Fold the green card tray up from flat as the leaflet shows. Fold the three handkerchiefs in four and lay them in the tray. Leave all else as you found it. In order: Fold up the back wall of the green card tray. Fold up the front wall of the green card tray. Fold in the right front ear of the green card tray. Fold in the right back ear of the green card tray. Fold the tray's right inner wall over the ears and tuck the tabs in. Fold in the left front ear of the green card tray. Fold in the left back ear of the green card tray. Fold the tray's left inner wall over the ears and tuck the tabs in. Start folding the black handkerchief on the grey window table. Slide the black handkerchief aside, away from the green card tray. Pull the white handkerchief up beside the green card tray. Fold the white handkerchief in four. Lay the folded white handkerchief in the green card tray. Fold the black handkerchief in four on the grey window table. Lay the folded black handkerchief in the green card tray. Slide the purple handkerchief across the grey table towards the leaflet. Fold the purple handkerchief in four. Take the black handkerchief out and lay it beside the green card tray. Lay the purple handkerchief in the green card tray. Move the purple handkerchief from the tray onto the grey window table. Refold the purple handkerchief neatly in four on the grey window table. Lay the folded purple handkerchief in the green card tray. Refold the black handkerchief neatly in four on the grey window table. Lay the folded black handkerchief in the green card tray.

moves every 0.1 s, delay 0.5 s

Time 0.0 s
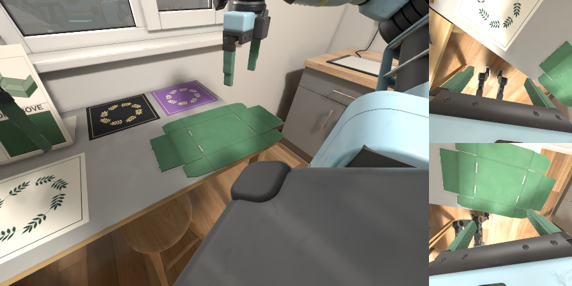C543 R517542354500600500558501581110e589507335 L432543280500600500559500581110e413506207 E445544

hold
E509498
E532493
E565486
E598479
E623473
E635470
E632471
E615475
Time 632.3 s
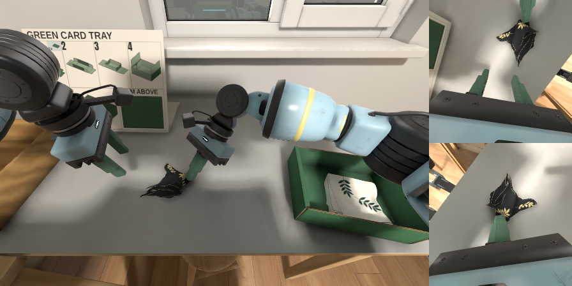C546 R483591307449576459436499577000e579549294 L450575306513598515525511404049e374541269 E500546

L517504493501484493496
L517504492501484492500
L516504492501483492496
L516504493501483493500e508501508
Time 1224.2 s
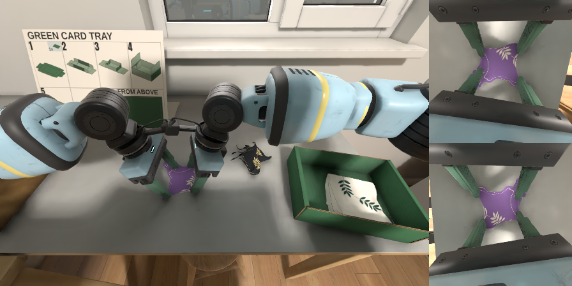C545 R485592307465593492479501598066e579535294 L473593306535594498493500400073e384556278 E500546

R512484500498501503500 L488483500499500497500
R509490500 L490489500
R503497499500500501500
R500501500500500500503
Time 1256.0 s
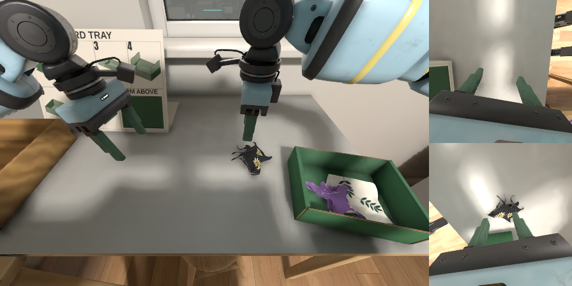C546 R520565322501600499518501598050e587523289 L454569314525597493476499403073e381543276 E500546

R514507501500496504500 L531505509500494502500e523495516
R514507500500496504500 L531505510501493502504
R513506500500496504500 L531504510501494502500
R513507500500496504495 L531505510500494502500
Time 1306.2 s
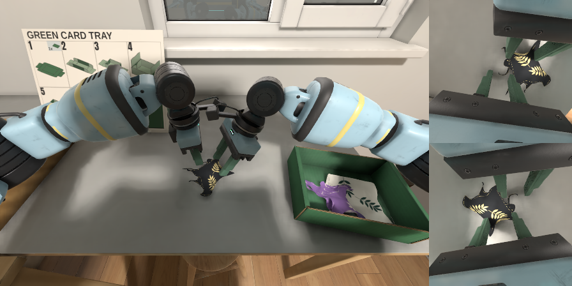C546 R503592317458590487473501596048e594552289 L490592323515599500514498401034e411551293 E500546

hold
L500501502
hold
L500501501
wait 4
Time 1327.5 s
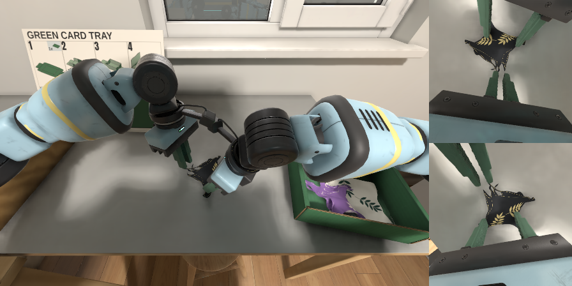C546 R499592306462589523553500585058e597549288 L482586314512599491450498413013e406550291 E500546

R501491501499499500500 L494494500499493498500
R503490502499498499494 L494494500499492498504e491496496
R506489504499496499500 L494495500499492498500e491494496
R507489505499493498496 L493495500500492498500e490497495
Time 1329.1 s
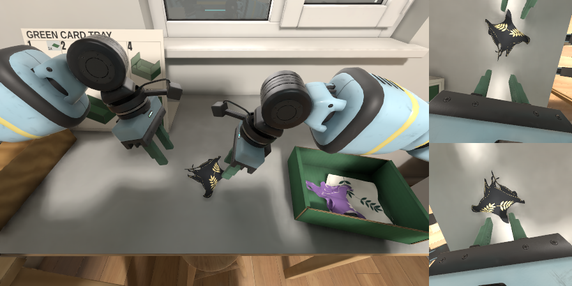C546 R508586310464593504516502599036e601545286 L471577313527596496491499400039e391548283 E500546

R500500500e500496500
R500500500
hold
hold
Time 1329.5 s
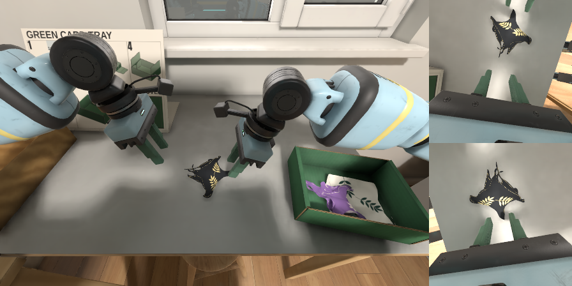C546 R511586311466594498501502600036e601546286 L469576313529596498500498400039e388548281 E500546

hold
hold
L500500499
hold
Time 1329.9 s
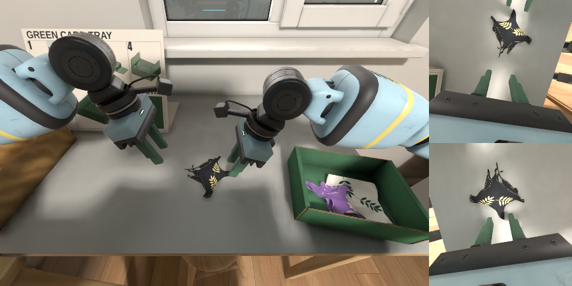C546 R510586311466594498500503600033e601545286 L469576313529596498500498400039e388548281 E500546

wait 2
R500505500500500494495
R500511500500500489500
R499513500500500490500 L500500500
R500513500500500493500
R501508499
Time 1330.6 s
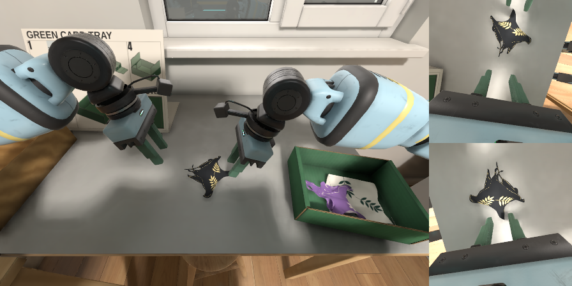C546 R511586311466594498500503600033e601545286 L469576313529596498500498400039e388548281 E500546

hold
R500500500
hold
hold
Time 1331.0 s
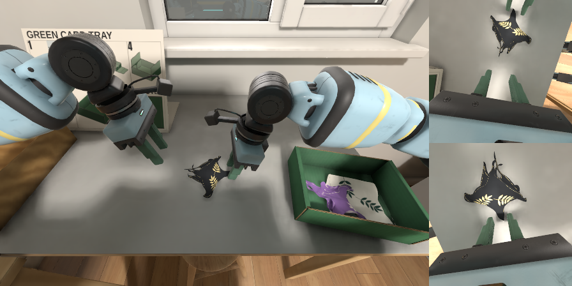C546 R511591311478598498501503600028e596544288 L469576313529596498500498400039e388548281 E500546

hold
hold
R500501500
R500502500
R500503500
R500502500500500500494
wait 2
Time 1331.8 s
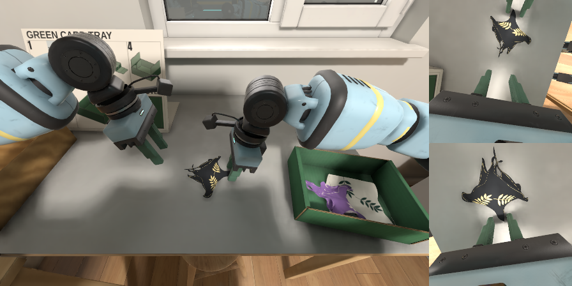C546 R511592311480598498501503600028e595544289 L469576313529596498500498400039e388548281 E500546

hold
R500501500500500500494
hold
hold
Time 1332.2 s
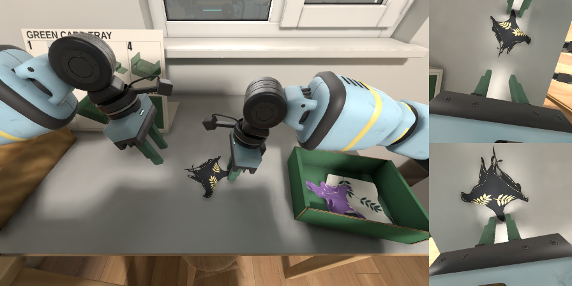C546 R511593311480598498501502600023e595545289 L469576313529596498500498400039e388548281 E500546

R500502499
R500502499500500500494
hold
R500502499499500500497
R500501499
R500501499499500500497
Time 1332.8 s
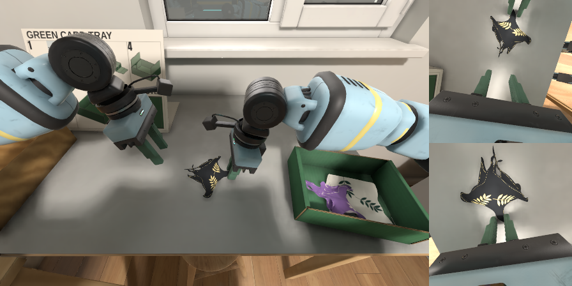C546 R511593311480598498501502600016e595545289 L469576313529596498500498400039e388548281 E500546

R500502499
R500502499500500500505
hold
R500501500499500500495
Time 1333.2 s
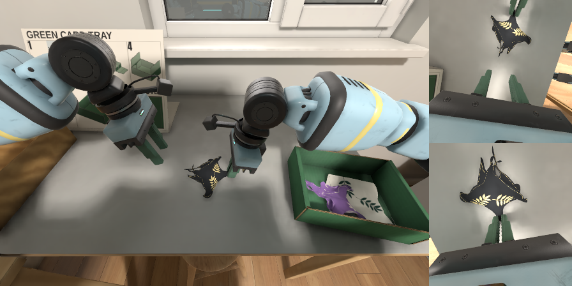C546 R511593311480598498501502600006e595545289 L469576313529596498500498400039e388548281 E500546

hold
R500502500
hold
hold
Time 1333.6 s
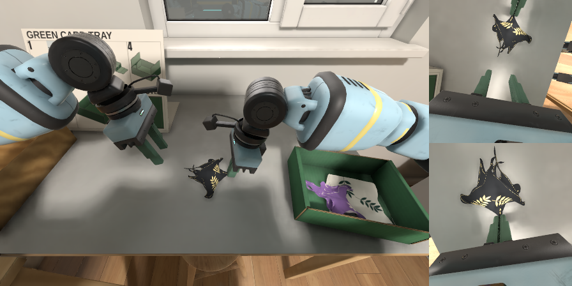C546 R511593311480598498501502600004e595545289 L469576313529596498500498400039e388548281 E500546

R500501500
hold
hold
hold
hold
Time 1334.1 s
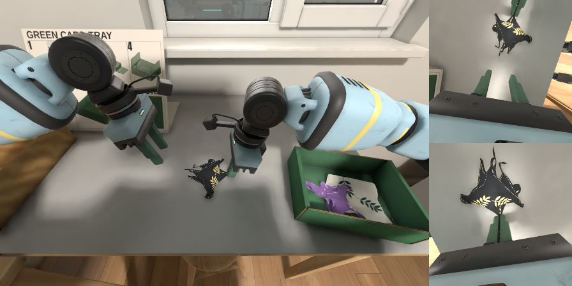C546 R511593311480598497501503600002e595545289 L469576313529596498500498400039e388548281 E500546

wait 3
R500497500 L498498498500500500503
R500493500500500501500 L496496497500500501508
R500486500501500502500 L494494495
R501482500500500502500 L493492493500500502504
R500481500500500502500 L491491492
R500481500500500502500 L491491493500500502504
R500481499500500502500 L491492493500500502500
R500481499500500503500 L492492492500500502504
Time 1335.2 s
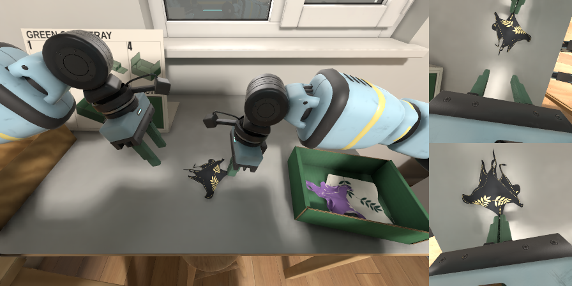C546 R511591311479598497501503600002e595544289 L468575312528596498500498400047e387547280 E500546

R501481499 L492492492500500502500
R501481500500500502500 L492491493500500502504
R501480500500500502500e503489498 L491491493500500502500
R501481499500501502500 L492492493499501502504
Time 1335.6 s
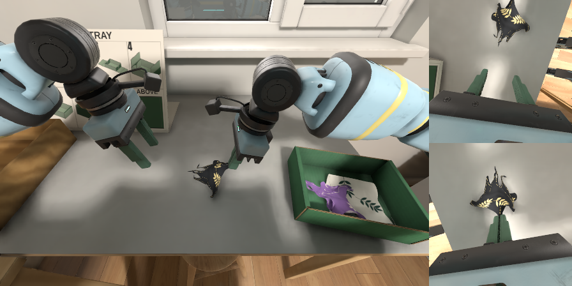C546 R511582310476597498501503600002e596542288 L464571309525597498500498400055e385545279 E500546

R502481500500502501500 L492492493499501502500
R502482499499502501500 L492492493500500502505
R503482499500502501500 L491491492500500502500
R503481499500502501500 L491491492500500502504
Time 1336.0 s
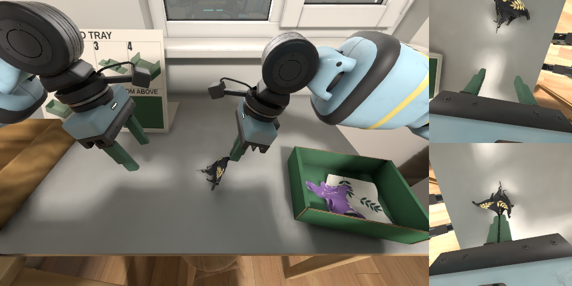C546 R511574310473596498500502600002e597539288 L460567306522597499500499400063e383543277 E500546

R504481499500502501500 L492491493500500502500e494489494
R505482499500503500500 L492492493500500502504e493488493
R507483499500505500500 L491492493500500502500e495490494
R508484499500506500500 L491492492499500502504
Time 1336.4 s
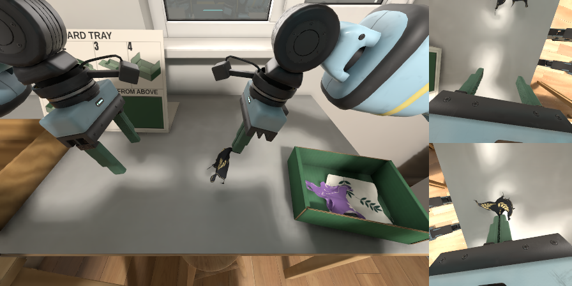C546 R512566310471596498503503600002e598534287 L457564303520598498500498400072e381541276 E500546

R509484499500507500500 L492491493500500502500
R510484499500507500500 L492491493500500502504e494490493
R510484498500507500500e508489493 L492492493e495487492
R510485498500507500500 L492491493500500502500e495489493
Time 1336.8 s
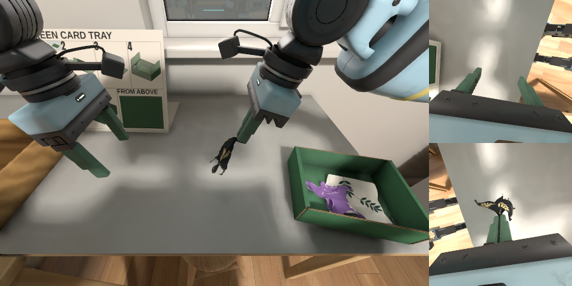C546 R514558309470595500507502600002e599531286 L453560299517599498500498400080e378537273 E500546

R508488499500505500500 L493493494
R506491499500504500500 L495495496
R503496500
R501499500 L499499500500500500503
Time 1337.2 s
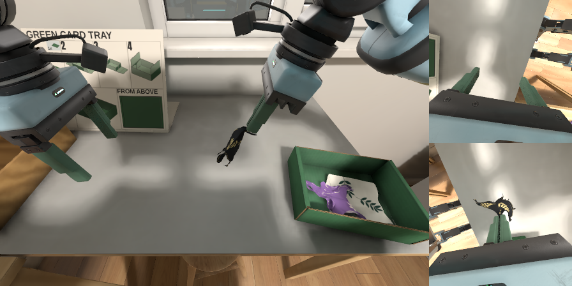C546 R518551309470595503517502599002e602527284 L449556296514599498500498400088e376533271 E500546

L500500500
hold
hold
hold
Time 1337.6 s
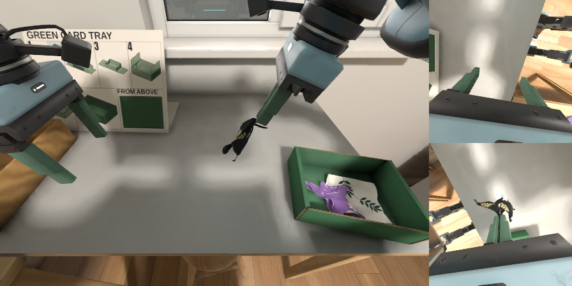C546 R521546308470595505524502597002e605524282 L447554294512599498500498400088e374531268 E500546

hold
hold
hold
hold
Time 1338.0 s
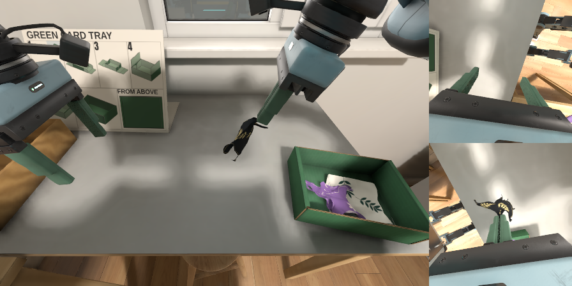C546 R521546308470595505524502597002e605523282 L446554294512599498500498400091e374531268 E500546

hold
R506498500
R513495500499499499500
R520493500
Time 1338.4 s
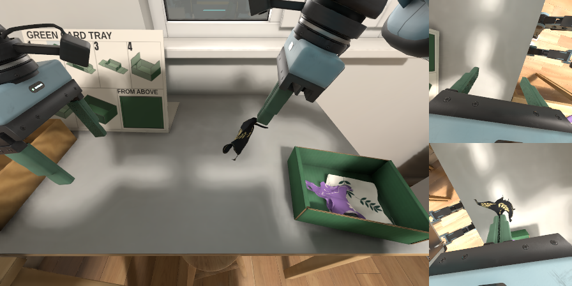C546 R521546308470595505524502597002e605523282 L446554294512599498500498400091e374531268 E500546

R524492500500499498500
R527492500500498498500
R527492500499498498500
R528495501499499498500
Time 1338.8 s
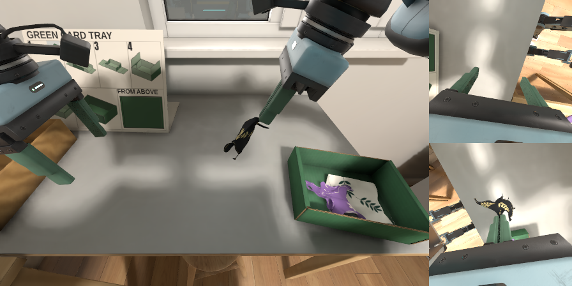C546 R522546308470595505524502597002e605524281 L446554294512599498500498400091e374531268 E500546

R528496501500499498500e516500487
R528498500e516499486
R529498500500499499500
R529499500499499498500
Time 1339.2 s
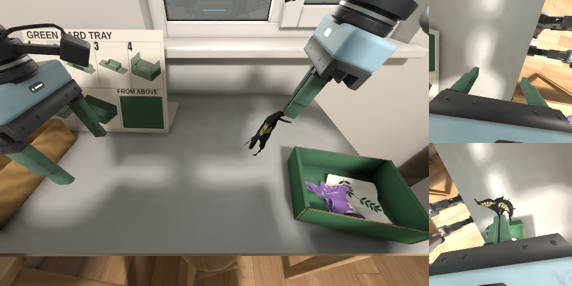C546 R532543308472596504522502598002e611524278 L446554294512599498500498400091e374531268 E500546

R528500501499499498500
R528500501
R529501501500499499500
R528503500500499498500
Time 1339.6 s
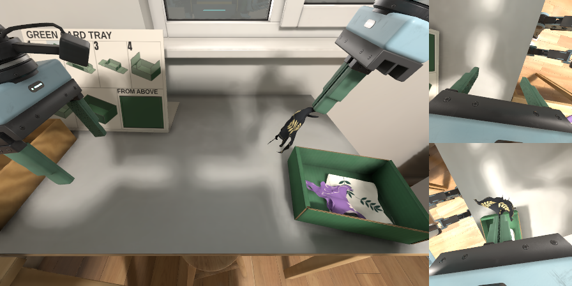C546 R546541308474597503520502598002e617524272 L446554294512599498500498400091e374531268 E500546

R527504500500499498500
R526507500499499498500
R523510500499500498500
R518515500500500498500
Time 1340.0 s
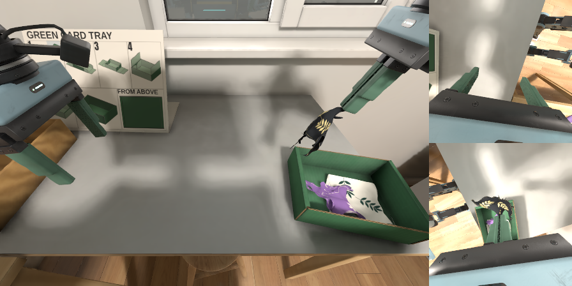C546 R558541308476597502518503598002e623526267 L446554294512599498500498400091e374531268 E500546

R512519500e509505488
R506523499e508506490
R502525499
R500522500
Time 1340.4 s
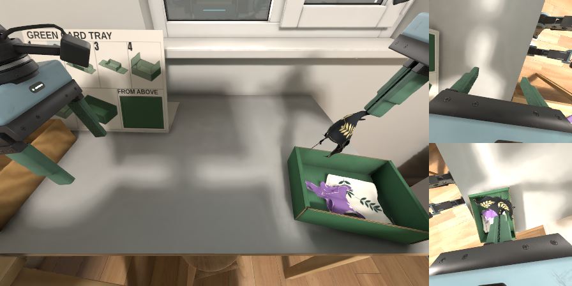C546 R568542308478598501517503598002e628529262 L446554294512599498500498400091e374531268 E500546

R500516500
R500508500
hold
hold
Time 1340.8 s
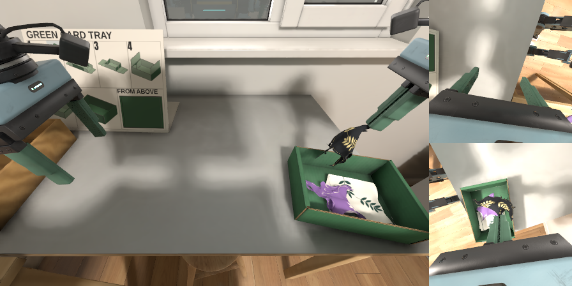C546 R574551308480598501517503598002e632531257 L446554294512599498500498400091e374531268 E500546

hold
hold
hold
R499502500
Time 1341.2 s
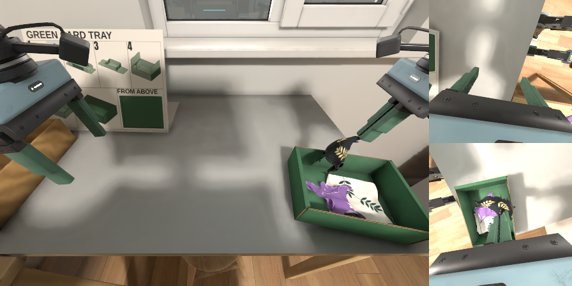C546 R574557308480598501517503598002e633534256 L446554294512599498500498400091e374531268 E500546

R497505499
R496508498500501500500
R497510497500502500500
R499510495500502500500
R500510494500503500500
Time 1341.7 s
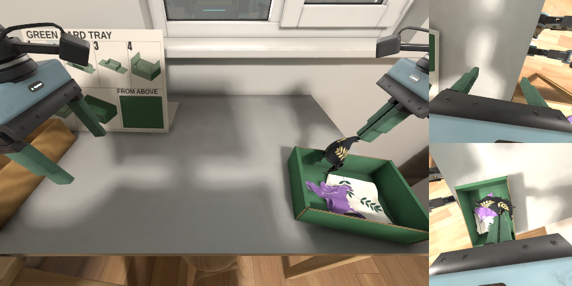C546 R574557308480598501517503598002e633534256 L446554294512599498500498400091e374531268 E500546

R502510494500504500500
R504509493500504500500
R505507492500503500500
R506507491500504500500
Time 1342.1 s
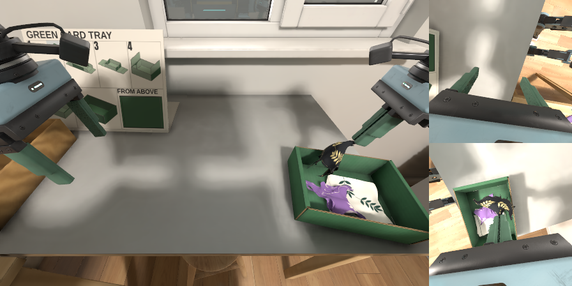C546 R573560307480598501519503598002e633536255 L446554294512599498500498400091e374531268 E500546

R506506491500505500500
R507505490500505500500
R506505490500505500500
R506505491499506499500
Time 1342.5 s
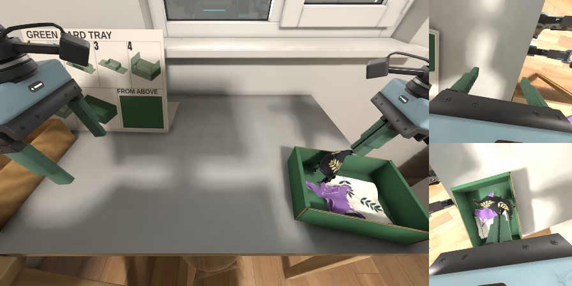C546 R574565304480598502523502597002e635537252 L446554294512599498500498400091e374531268 E500546

R507505491499507499500
R506505490500506499500
R505505492500505500500
R504503495500504500500
